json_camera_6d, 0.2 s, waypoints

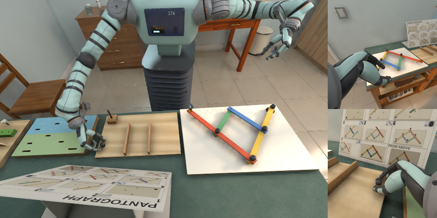R -264 149 628, 73 48 49, -6 76 -65, 16, tips 13 19 105, 13 59 105, 5 37 62. L 430 -228 625, -59 58 57, -9 -74 66, 16, tips 13 -20 105, 13 -60 106, 5 -37 62. Base. Camera 1380, -7 -66 -75
{"right": {"position": [-0.264, 0.149, 0.628], "rotation": [0.682, -0.447, -0.578, -0.057, 0.756, -0.652], "gripper": 0.016, "thumb": [0.013, 0.019, 0.105], "index": [0.013, 0.059, 0.105], "middle": [0.005, 0.037, 0.062]}, "left": {"position": [0.430, -0.228, 0.625], "rotation": [-0.804, -0.337, -0.490, -0.090, -0.745, 0.661], "gripper": 0.016, "thumb": [0.013, -0.020, 0.105], "index": [0.013, -0.060, 0.106], "middle": [0.005, -0.037, 0.062]}, "base": [0.000, 0.000, 0.000]}

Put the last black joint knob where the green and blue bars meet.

{"right": {"position": [-0.264, 0.150, 0.630], "rotation": [0.684, -0.446, -0.577, -0.057, 0.756, -0.653], "gripper": 0.016, "thumb": [0.013, 0.020, 0.104], "index": [0.013, 0.059, 0.105], "middle": [0.005, 0.037, 0.062]}, "left": {"position": [0.429, -0.228, 0.626], "rotation": [-0.804, -0.337, -0.489, -0.090, -0.745, 0.661], "gripper": 0.016, "thumb": [0.013, -0.020, 0.105], "index": [0.012, -0.060, 0.105], "middle": [0.006, -0.037, 0.062]}, "base": [0.000, 0.000, 0.000]}
